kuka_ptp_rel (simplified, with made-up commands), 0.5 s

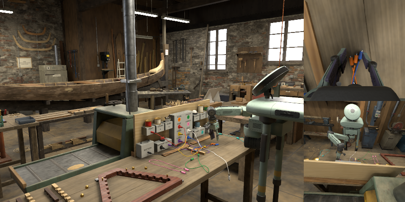R joints 77 109 -80 118 103 -100 142, 614 -159 61, -4 -23 -97, -98 18 0, 45. Torso joints 588. Base. Camera -392 1554 698, 71 -68 -16, -70 -72 -2

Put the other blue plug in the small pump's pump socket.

PTP_REL {A1 4.59, A2 -0.10, A3 -1.64, A4 3.03, A5 1.38, A6 1.43, A7 10.40}
GRIP(21.5)
